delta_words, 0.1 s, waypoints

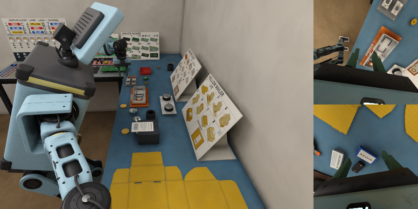R 148 638 73, -1 100 -9, 66 7 75, 90. L -231 532 1192, 1 100 1, 95 -1 31, 38. Base. Camera 700, 0 55 84, 100 -1 0

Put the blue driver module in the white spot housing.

R right 4 near 4 tipnear 2 cw 22 tipright 2 L right 0 tipaway 0 B500500500
